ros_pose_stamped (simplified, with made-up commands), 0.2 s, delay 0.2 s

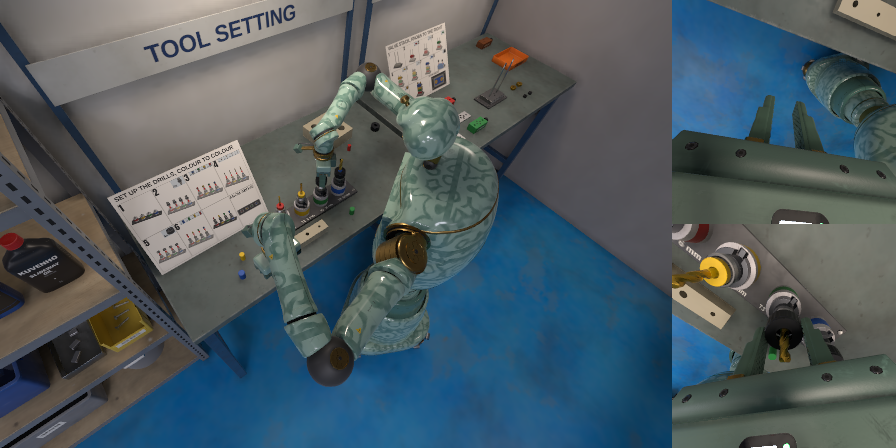R 404 -80 143, 1 0 -100, 42 -91 0, 42. L 353 354 242, 0 0 -100, -43 -90 0, 24. Base. Camera 133 690 1069, 14 -54 -83, -94 -34 7
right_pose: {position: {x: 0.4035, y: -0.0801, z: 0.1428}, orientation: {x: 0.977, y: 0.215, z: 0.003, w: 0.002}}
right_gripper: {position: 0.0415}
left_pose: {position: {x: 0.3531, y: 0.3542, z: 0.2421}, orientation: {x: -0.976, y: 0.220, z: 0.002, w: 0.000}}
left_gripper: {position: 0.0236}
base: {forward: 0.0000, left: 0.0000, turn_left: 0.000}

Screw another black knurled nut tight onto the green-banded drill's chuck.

right_pose: {position: {x: 0.4033, y: -0.0803, z: 0.1384}, orientation: {x: 0.977, y: 0.215, z: -0.001, w: 0.005}}
right_gripper: {position: 0.0313}
left_pose: {position: {x: 0.3531, y: 0.3541, z: 0.2421}, orientation: {x: -0.976, y: 0.220, z: 0.002, w: 0.000}}
base: {forward: -0.0002, left: -0.0002, turn_left: 0.000}
